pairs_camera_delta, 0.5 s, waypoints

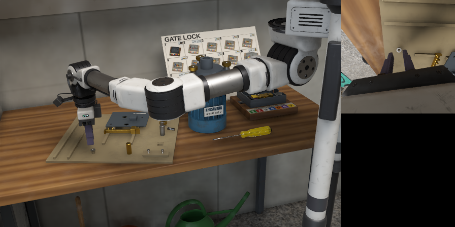R -259 81 1303, 4 91 41, -17 -40 90, 26. Base. Camera 663, -5 -91 -41

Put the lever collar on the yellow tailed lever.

position x=+4 y=+28 z=+16
